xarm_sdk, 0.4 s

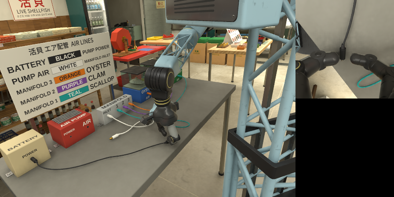R 273 210 27, 11 -10 -99, 98 17 9, 20, tips 0 -23 158, 30 124 157, 0 20 160, -30 124 157. Base. Camera -368 440 517, 89 -22 -41, -28 -96 -8
arm.set_servo_cartesian([272.9, 209.9, 27.4, 174.7, 6.6, 99.1])
arm.set_gripper_position(109)
arm.move_thumb(0.0, -22.5, 157.7)
arm.move_index(30.3, 124.3, 156.9)
arm.move_middle(0.0, 20.4, 160.0)
arm.move_ring(-30.3, 124.2, 157.2)
base.move(0.0, 0.0, 0.0)

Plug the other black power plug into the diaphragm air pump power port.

arm.set_servo_cartesian([272.4, 210.7, 2.2, 174.6, 6.5, 99.0])
arm.set_gripper_position(108)
arm.move_thumb(0.0, -23.3, 157.7)
arm.move_index(30.3, 124.0, 157.0)
arm.move_middle(0.0, 20.4, 160.1)
arm.move_ring(-30.3, 124.1, 157.4)
base.move(0.1, 0.0, 0.0)
